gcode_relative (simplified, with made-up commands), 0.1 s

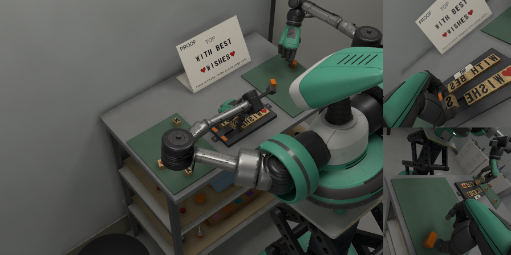R 538 -329 914, -1 1 -100, -56 83 1, 29, tips 15 16 124, 15 77 125, 6 43 74, -10 40 66, -21 39 60. L 428 63 915, 0 0 -100, -100 -1 0, 14, tips 15 -26 124, 15 -63 126, 7 -45 63, -10 -43 55, -22 -42 51. Base. Camera -522 901 2315, 55 -38 -75, -61 -79 -5

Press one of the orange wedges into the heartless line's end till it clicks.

T1 G91 G1 X1.2 Y-5.0 Z-1.2 A-0.3 B0.3 C-0.6 S29.5
T2 G91 G1 X-0.8 Y-2.0 Z-0.3 A0.0 B0.0 C0.0 S0.0
